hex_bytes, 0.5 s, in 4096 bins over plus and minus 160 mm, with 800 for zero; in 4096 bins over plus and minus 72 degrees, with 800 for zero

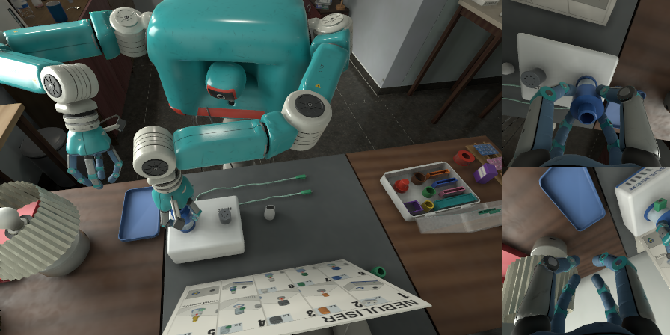R -347 479 329, -2 91 -42, 36 -39 -85, 29, tips 0 -21 123, 22 0 123, 0 21 123, -22 0 123. L -163 542 278, 0 100 -2, -39 -1 -92, 43, tips 0 28 123, 28 0 123, 0 -29 123, -28 0 123. Base. Camera 696, 0 80 61, 100 0 0

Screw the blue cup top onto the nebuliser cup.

800800800800800800C3E8008008008008008008008008008008008007FE801820800800800D368007077526978006FE8009657089738006F3800800800
